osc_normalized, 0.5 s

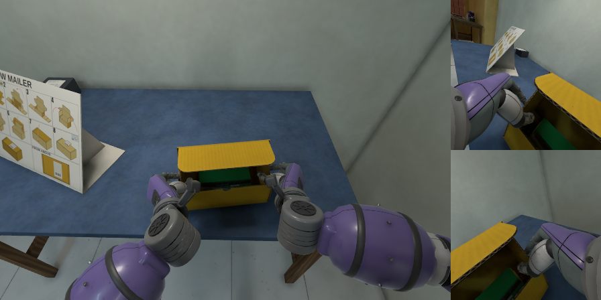R 489 -109 118, 63 48 -61, 61 -79 0, 9, tips 16 28 124, 15 61 125, 6 44 66, -10 42 58. L 465 112 118, 71 -33 -62, -42 -91 0, 10, tips 16 -28 124, 16 -60 124, 6 -45 65, -10 -42 58. Base. Head 0 48. Camera 139 0 590, 67 0 -74, 0 -100 0

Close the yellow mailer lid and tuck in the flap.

[-0.131, -0.108, 0.134, 0.000, 0.000, 0.000, 0.65, -0.004, 0.008, 0.001, 0.007, 0.002, 0.000, 0.000, -0.003, 0.033, 0.000, -0.012, 0.029, -0.155, 0.073, 0.129, 0.000, 0.000, 0.000, 0.64, 0.000, -0.015, 0.001, 0.000, 0.000, 0.008, 0.000, -0.003, 0.030, 0.000, 0.010, 0.031, 0.000, 0.000, 0.000, 0.000, 0.000]
